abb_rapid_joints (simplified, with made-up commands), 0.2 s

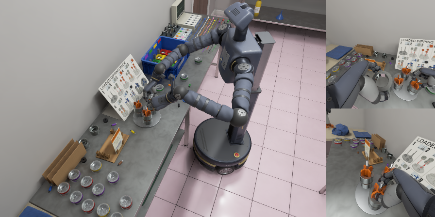R joints 64 8 -67 74 50 -55 51, 620 124 136, -11 42 -90, 95 30 2, 17, tips 15 31 123, 23 64 125, 6 64 125, -10 43 56, -22 42 51. L joints 78 72 -64 102 84 -59 51, 582 322 306, 9 -49 -87, -98 -20 0, 56, tips 15 -11 124, 23 -83 125, 6 -83 125, -10 -43 56, -22 -42 51. Torso joints 724. Base. Camera 571 1276 1305, -2 -67 -74, -100 7 -4
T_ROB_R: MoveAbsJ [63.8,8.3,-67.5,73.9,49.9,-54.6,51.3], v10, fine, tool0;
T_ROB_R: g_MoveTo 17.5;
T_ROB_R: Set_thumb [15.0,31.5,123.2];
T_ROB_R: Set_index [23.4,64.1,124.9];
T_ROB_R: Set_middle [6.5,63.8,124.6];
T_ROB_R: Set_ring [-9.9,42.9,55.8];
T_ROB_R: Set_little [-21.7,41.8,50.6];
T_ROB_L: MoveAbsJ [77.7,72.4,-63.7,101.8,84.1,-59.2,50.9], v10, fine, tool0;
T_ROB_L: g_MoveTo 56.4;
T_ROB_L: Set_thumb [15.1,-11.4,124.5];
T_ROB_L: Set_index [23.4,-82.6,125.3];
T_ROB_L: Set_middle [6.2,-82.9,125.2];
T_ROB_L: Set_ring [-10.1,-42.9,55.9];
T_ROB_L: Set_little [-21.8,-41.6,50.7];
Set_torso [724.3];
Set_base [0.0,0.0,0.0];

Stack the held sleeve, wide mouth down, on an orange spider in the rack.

T_ROB_R: MoveAbsJ [63.6,8.4,-67.5,74.0,49.9,-54.5,51.3], v10, fine, tool0;
T_ROB_R: g_MoveTo 19.8;
T_ROB_R: Set_thumb [15.0,29.5,123.2];
T_ROB_R: Set_index [23.4,66.2,124.9];
T_ROB_R: Set_middle [6.5,64.8,124.6];
T_ROB_R: Set_ring [-10.0,43.2,55.6];
T_ROB_R: Set_little [-21.3,41.8,50.6];
T_ROB_L: MoveAbsJ [76.9,68.1,-64.8,103.5,78.6,-59.3,57.2], v200, fine, tool0;
T_ROB_L: g_MoveTo 41.7;
T_ROB_L: Set_thumb [18.1,-43.5,117.5];
T_ROB_L: Set_index [22.0,-64.9,122.6];
T_ROB_L: Set_middle [6.2,-67.5,121.9];
T_ROB_L: Set_ring [-10.2,-43.2,55.8];
T_ROB_L: Set_little [-21.4,-41.6,50.7];
